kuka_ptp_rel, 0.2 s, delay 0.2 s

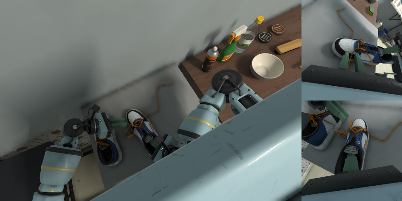R joints 93 22 -100 136 -159 95 93, 378 -7 91, 65 25 -72, 35 -93 0, 0. L joints 95 30 -82 73 -55 68 -52, 531 53 94, -26 -72 -64, -94 3 34, 18. Torso joints 440. Base. Camera 307 -37 744, 33 -11 -94, -59 -80 -11

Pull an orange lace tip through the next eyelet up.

R: PTP_REL {A1 0.00, A2 0.05, A3 -0.01, A4 0.03, A5 -0.02, A6 -0.02, A7 0.00}
L: PTP_REL {A1 -0.64, A2 -0.39, A3 -0.21, A4 -0.05, A5 -0.37, A6 -0.71, A7 -0.16}
